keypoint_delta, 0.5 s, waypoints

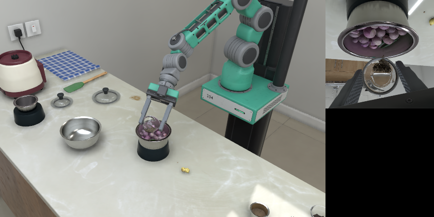R -22 655 876, -32 56 -77, 95 16 -28, 64. Camera 1655, 2 56 83, 100 -3 0

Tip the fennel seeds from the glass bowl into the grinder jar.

R498525522513461470506436469
